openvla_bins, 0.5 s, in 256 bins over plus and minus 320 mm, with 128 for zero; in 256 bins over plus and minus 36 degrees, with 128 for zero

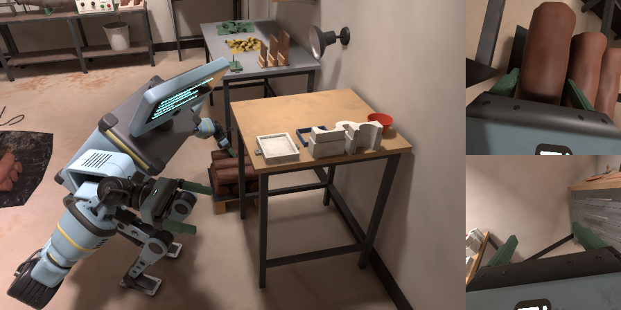R -77 124 782, 97 18 -17, -25 61 -75, 110. L 2 -7 2134, 58 76 30, 15 27 -95, 92. Base. Camera 1507, -4 -81 -59

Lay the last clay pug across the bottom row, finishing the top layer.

128 128 128 128 128 128 255 123 121 123 159 123 131 206 128 128 128
